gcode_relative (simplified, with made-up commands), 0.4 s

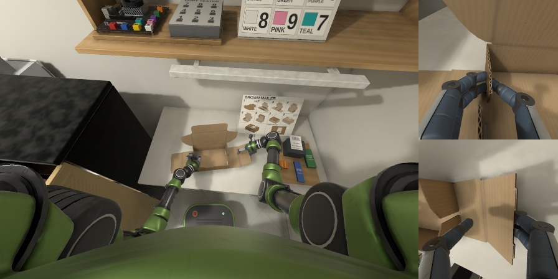R 504 -238 58, 5 32 -95, 13 -94 -31, 53, tips 0 -35 146, 12 35 147, -12 34 147. L 495 106 40, 82 4 -57, 5 -100 0, 0, tips 0 6 144, 12 -8 145, -12 -7 146. Base. Head 0 60. Camera 97 -1 950, 50 0 -87, 0 -100 0

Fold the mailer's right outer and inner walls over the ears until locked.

T1 G91 G1 X-2.9 Y31.6 Z47.4 A1.3 B-9.0 C-0.1 S52.2
